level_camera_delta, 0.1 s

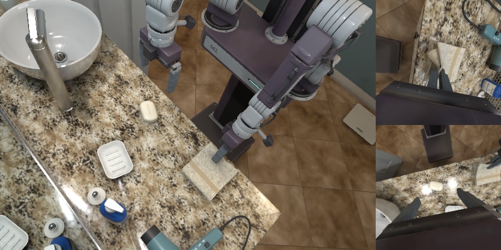R 6 613 502, 0 100 0, 68 0 -73, 110. L 225 791 324, -28 93 -25, -67 -38 -64, 8. Camera 847, 14 87 48, 99 -16 0

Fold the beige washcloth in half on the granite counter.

R500500500500500500500 L489465490501500499498
